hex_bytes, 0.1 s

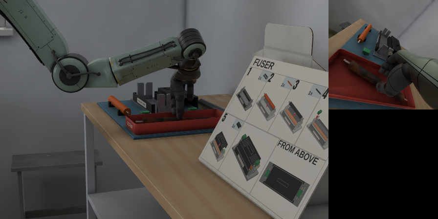R 49 355 1523, 0 100 4, -7 -4 100, 31, tips 20 32 148, 31 82 150, 8 81 150, -13 50 68. Base. Camera 411, 0 22 97, 100 -1 0

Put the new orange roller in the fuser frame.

86587C7637B87D389AAFA7FF80C80080080080080080080080180382A800800800
